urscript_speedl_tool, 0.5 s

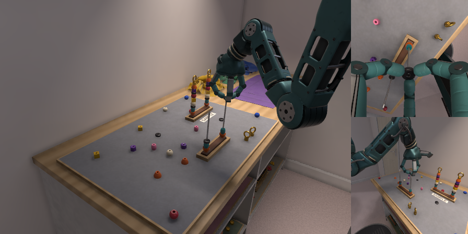R 185 329 808, 0 100 0, 80 0 -60, 18, tips 0 -18 135, 14 8 136, -15 9 136. Base. Camera 510, 1 44 90, 100 -2 0

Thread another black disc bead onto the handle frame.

speedl(in_tool([0.000, 0.000, 0.065, 0.00, 0.00, 0.00]), a=5)
rq_move(250)
set_thumb([0.000, 0.000, 0.000])
set_index([0.000, 0.000, 0.000])
set_middle([0.000, 0.000, -0.001])
set_base([0.000, 0.000, 0.000])
